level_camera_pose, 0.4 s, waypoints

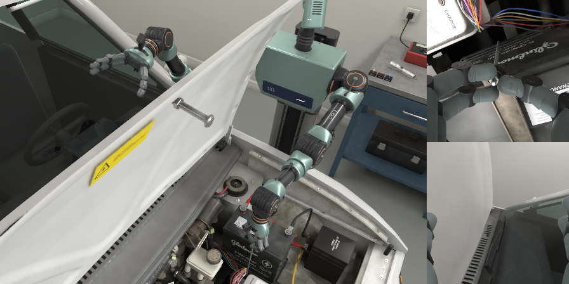R -235 585 854, -39 7 -92, -90 -26 36, 126, tips 0 -75 146, 12 74 147, -12 74 147. L 195 1151 697, -4 100 -6, -54 3 84, 0, tips 0 9 129, 12 -10 131, -12 -6 130. Camera 2059, 3 69 73, 100 -5 0
R441646463461507408410474536126t500500500i500500500m500500500 L549788424496600494446503584000t500500500i500500500m500500500

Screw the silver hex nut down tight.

R441646464461507408410474536126 L549788425495600494532507595000t500499499i500505497
